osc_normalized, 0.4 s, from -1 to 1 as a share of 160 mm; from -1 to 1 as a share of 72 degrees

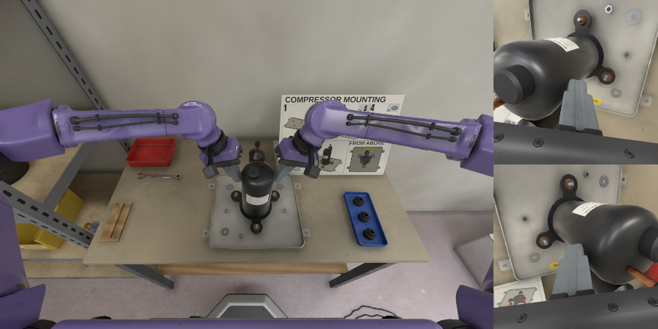R 459 -89 185, -7 39 -92, -15 91 40, 0. L 459 27 184, -6 -39 -92, 14 91 -39, 0. Base. Head 0 52. Camera 125 0 665, 62 0 -79, 0 -100 0

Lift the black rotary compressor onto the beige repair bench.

[-0.014, 0.005, 0.132, 0.000, 0.000, 0.000, 1.00, -0.017, -0.001, 0.135, 0.000, 0.000, 0.000, 1.00, 0.000, 0.000, 0.000, 0.000, 0.000]
